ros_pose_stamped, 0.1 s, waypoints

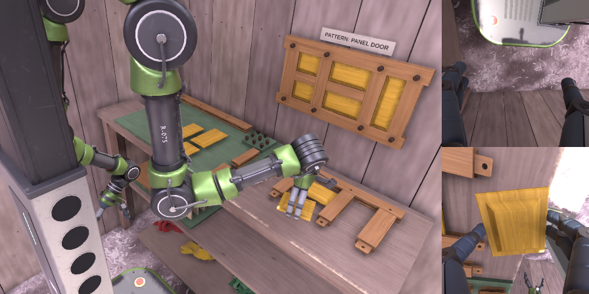R 411 -400 939, -3 0 -100, -95 -31 3, 78, tips 0 -48 145, 12 48 146, -12 47 147. L 109 220 619, -17 0 -98, -98 0 17, 126, tips 0 75 145, 12 -74 147, -12 -74 147. Base. Camera -263 -681 1574, 63 56 -54, 69 -73 5
right_pose: {position: {x: 0.4112, y: -0.3999, z: 0.9393}, orientation: {x: 0.809, y: -0.588, z: -0.013, w: 0.006}}
right_gripper: {position: 0.0780}
right_thumb: {thumb_x: 0.0000, thumb_y: -0.0476, thumb_z: 0.1452}
right_index: {index_x: 0.0115, index_y: 0.0475, index_z: 0.1465}
right_middle: {middle_x: -0.0115, middle_y: 0.0474, middle_z: 0.1465}
left_pose: {position: {x: 0.1094, y: 0.2204, z: 0.6187}, orientation: {x: 0.704, y: -0.705, z: -0.062, w: 0.061}}
left_gripper: {position: 0.1261}
left_thumb: {thumb_x: 0.0000, thumb_y: 0.0752, thumb_z: 0.1454}
left_index: {index_x: 0.0115, index_y: -0.0741, index_z: 0.1465}
left_middle: {middle_x: -0.0115, middle_y: -0.0741, middle_z: 0.1465}
base: {forward: 0.0000, left: 0.0000, turn_left: 0.000}

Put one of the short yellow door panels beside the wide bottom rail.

right_pose: {position: {x: 0.4088, y: -0.4847, z: 0.9393}, orientation: {x: 0.753, y: -0.658, z: -0.009, w: 0.009}}
right_gripper: {position: 0.0630}
right_thumb: {thumb_x: 0.0000, thumb_y: -0.0240, thumb_z: 0.1423}
right_index: {index_x: 0.0115, index_y: 0.0269, index_z: 0.1446}
right_middle: {middle_x: -0.0115, middle_y: 0.0278, middle_z: 0.1447}
left_pose: {position: {x: 0.1096, y: 0.2204, z: 0.6187}, orientation: {x: 0.704, y: -0.705, z: -0.059, w: 0.063}}
base: {forward: -0.0001, left: 0.0001, turn_left: 0.000}
